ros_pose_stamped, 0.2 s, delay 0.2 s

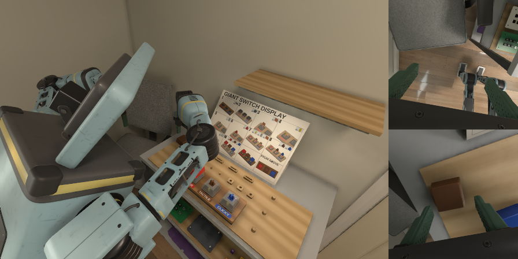R 579 36 68, -1 0 -100, -9 -100 0, 68. L 384 309 121, 0 0 -100, 0 -100 0, 110. Base. Camera 58 -479 658, 61 52 -60, 67 -74 5
right_pose: {position: {x: 0.5791, y: 0.0359, z: 0.0677}, orientation: {x: -0.999, y: 0.044, z: 0.006, w: 0.001}}
right_gripper: {position: 0.0684}
left_pose: {position: {x: 0.3836, y: 0.3093, z: 0.1214}, orientation: {x: -1.000, y: -0.001, z: 0.000, w: 0.000}}
left_gripper: {position: 0.1100}
base: {forward: 0.0000, left: 0.0000, turn_left: 0.000}

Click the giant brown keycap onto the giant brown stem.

right_pose: {position: {x: 0.5850, y: 0.0439, z: 0.0579}, orientation: {x: -0.999, y: 0.049, z: 0.001, w: 0.002}}
left_pose: {position: {x: 0.3831, y: 0.3088, z: 0.1216}, orientation: {x: -1.000, y: -0.001, z: 0.000, w: 0.000}}
base: {forward: -0.0001, left: 0.0000, turn_left: 0.000}
